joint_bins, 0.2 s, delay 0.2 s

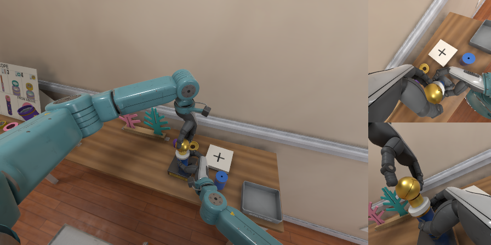R joints 26 7 -69 81 -47 -34 153, 457 132 866, 31 87 -37, 94 -34 0, 35, tips 17 23 124, 21 72 125, 4 72 124. L joints 72 27 -72 85 69 -95 43, 463 135 959, -59 12 -80, -78 15 61, 56, tips 15 -11 124, 21 -83 126, 4 -83 125. Torso joints 364. Base. Camera 126 25 1422, 67 22 -71, 31 -95 0

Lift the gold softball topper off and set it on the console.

128 128 128 128 128 128 128 53 128 128 128 128 128 128 128 128 128 131 126 121 136 132 132 51 151 128 128 128 128 128 128 128 128 128 128 128 128 128
